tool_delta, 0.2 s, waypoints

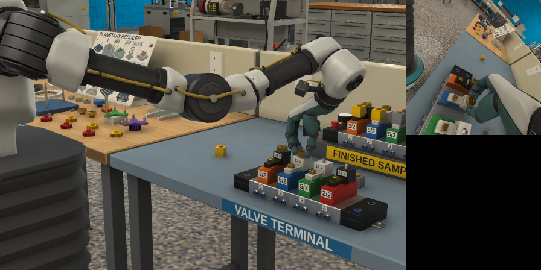R 227 400 1315, 0 100 0, -53 0 85, 18, tips 14 30 124, 23 64 124, 6 63 125, -9 40 61, -20 39 55. Base. Camera 513, 0 26 96, 100 1 0

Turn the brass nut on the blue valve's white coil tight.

R500500499500500512485t502511497i500496499m500493498r499500497l501500499 B500500500
